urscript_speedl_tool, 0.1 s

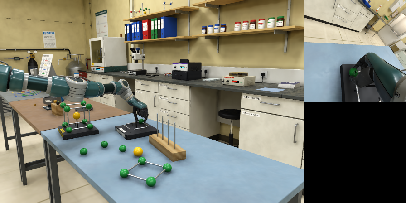R -71 376 1323, 1 100 0, 99 -1 -13, 13, tips 15 28 124, 15 67 125, 6 45 62, -10 43 55, -22 42 51. Base. Camera 421, 0 20 98, 100 2 0

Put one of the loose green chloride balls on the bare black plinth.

speedl(in_tool([0.000, 0.000, 0.000, 0.00, 0.00, 0.00]), a=5)
rq_move(255)
set_thumb([-0.017, -0.078, 0.020])
set_index([-0.018, 0.074, 0.017])
set_middle([0.000, 0.000, 0.000])
set_ring([0.000, 0.000, 0.000])
set_little([0.000, 0.000, 0.000])
set_base([0.000, 0.000, 0.00])
